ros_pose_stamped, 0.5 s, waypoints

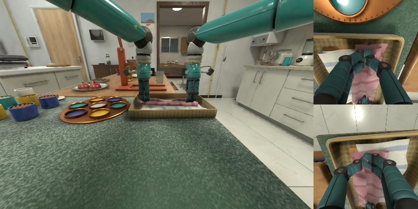R 637 -148 26, -3 0 -100, -100 0 3, 0, tips 0 -6 146, 12 3 146, -12 3 147. L 630 49 26, -1 0 -100, 100 -1 -1, 0, tips 0 -10 139, 12 7 142, -12 9 142. Base. Head 0 22. Camera 190 0 181, 93 0 -38, 0 -100 0
right_pose: {position: {x: 0.6371, y: -0.1478, z: 0.0262}, orientation: {x: 0.708, y: -0.706, z: -0.008, w: 0.011}}
right_gripper: {position: 0.0000}
right_thumb: {thumb_x: 0.0000, thumb_y: -0.0057, thumb_z: 0.1456}
right_index: {index_x: 0.0115, index_y: 0.0031, index_z: 0.1464}
right_middle: {middle_x: -0.0115, middle_y: 0.0030, middle_z: 0.1468}
left_pose: {position: {x: 0.6303, y: 0.0491, z: 0.0258}, orientation: {x: -0.710, y: -0.705, z: 0.003, w: 0.002}}
left_gripper: {position: 0.0000}
left_thumb: {thumb_x: 0.0000, thumb_y: -0.0101, thumb_z: 0.1390}
left_index: {index_x: 0.0115, index_y: 0.0072, index_z: 0.1418}
left_middle: {middle_x: -0.0115, middle_y: 0.0089, middle_z: 0.1419}
base: {forward: 0.0000, left: 0.0000, turn_left: 0.000}
head: {pan: -0.002, tilt: 0.385}

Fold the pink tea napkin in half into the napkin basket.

right_pose: {position: {x: 0.6360, y: -0.1462, z: 0.0380}, orientation: {x: 0.708, y: -0.706, z: 0.000, w: 0.003}}
right_thumb: {thumb_x: 0.0000, thumb_y: 0.0270, thumb_z: 0.1219}
right_index: {index_x: 0.0115, index_y: -0.0230, index_z: 0.1304}
right_middle: {middle_x: -0.0115, middle_y: -0.0236, middle_z: 0.1303}
left_pose: {position: {x: 0.6294, y: 0.0490, z: 0.0400}, orientation: {x: -0.710, y: -0.705, z: 0.000, w: -0.001}}
left_thumb: {thumb_x: 0.0000, thumb_y: -0.0264, thumb_z: 0.1252}
left_index: {index_x: 0.0115, index_y: 0.0227, index_z: 0.1317}
left_middle: {middle_x: -0.0115, middle_y: 0.0239, middle_z: 0.1321}
base: {forward: -0.0001, left: 0.0002, turn_left: 0.000}
head: {pan: 0.000, tilt: 0.383}
